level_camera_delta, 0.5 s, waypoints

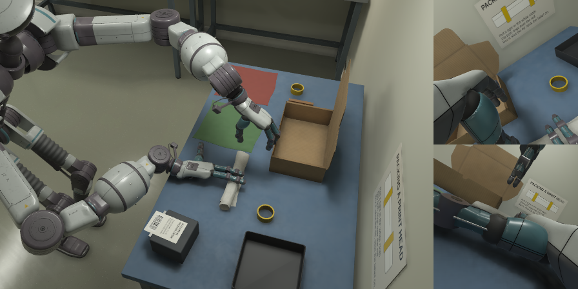R 2 1137 833, 55 83 -9, 79 -55 -27, 119, tips 154 1 39, 38 178 118, 6 190 125. L 128 931 871, 0 100 -1, -96 0 29, 80, tips 21 -8 153, 30 -108 155, 6 -108 155. Base. Camera 1939, 0 74 68, 100 0 0

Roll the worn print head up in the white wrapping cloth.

R530502492t500500499i500499502m500500500 L500500500500500500501t500500500i500500500m500501500 B500500500
